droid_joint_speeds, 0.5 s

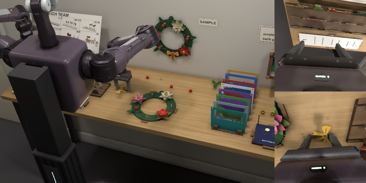R joints 89 17 -118 87 -62 0 -19, 469 -60 15, 0 0 -100, 1 100 0, 63. L joints -4 115 -3 117 -71 19 121, 372 424 209, 0 0 -100, 0 -100 0, 110. Torso joints 766. Base. Camera -967 -913 1242, 70 38 -60, 39 -91 -11

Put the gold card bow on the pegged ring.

[-0.01, -0.01, 0.00, -0.01, 0.00, 0.00, 0.01, 0.56, 0.00, 0.00, 0.00, 0.00, 0.00, 0.00, 0.00, 0.00, 0.000, 0.000, 0.000, 0.000]
